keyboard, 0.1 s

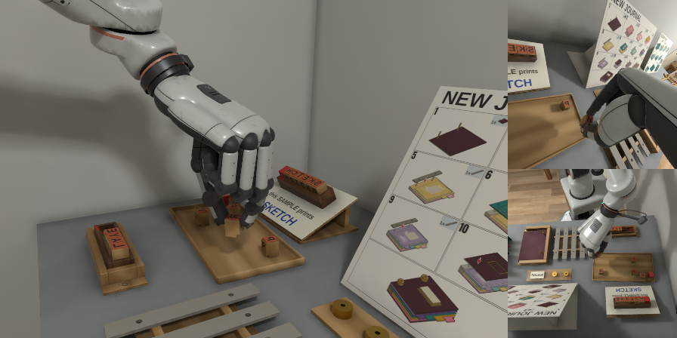R -21 206 508, 5 100 -1, 93 -5 -36, 6, tips 21 45 176, 23 82 178, 10 63 95, -14 58 84, -31 58 76. Base. Camera 295, 0 27 96, 100 -2 0

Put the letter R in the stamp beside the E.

> a14 w2 e9 x6 middle 0 0 -1 ring 0 0 -1
